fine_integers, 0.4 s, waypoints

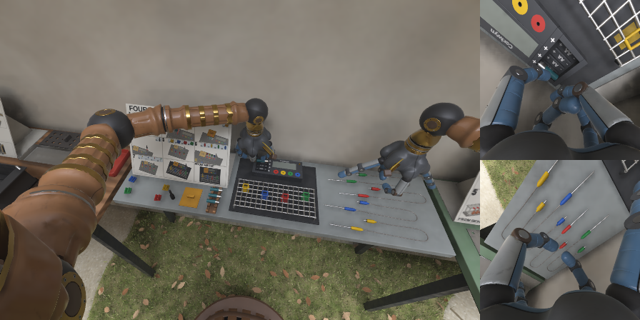R 613 -408 134, 0 0 -100, 100 1 0, 15, tips 0 -18 163, 146 0 158, 0 18 163, -146 0 158. L 727 56 55, 18 -1 -98, -98 0 -18, 0, tips 0 -13 157, 38 0 178, 0 24 113, -40 0 179. Base. Camera 113 11 766, 63 11 -77, 17 -99 0
61303,-40788,13436,-22068,-22340,2,1549,0,-1758,16277,14562,1,15765,1,1751,16252,-14561,2,15763,72677,5616,5478,-21339,21340,-1999,0,0,-1337,15721,3842,-48,17815,-1,2429,11306,-3968,17,17902,0,0,0

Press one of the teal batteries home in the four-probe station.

61311,-40785,13423,-22070,-22341,9,1559,0,-1751,16284,14634,1,15752,1,1811,16272,-14633,2,15751,72686,5718,4479,-21332,21313,-1938,0,0,-1529,15562,4396,221,18046,-1,2572,11349,-3981,17,17961,-12,12,4
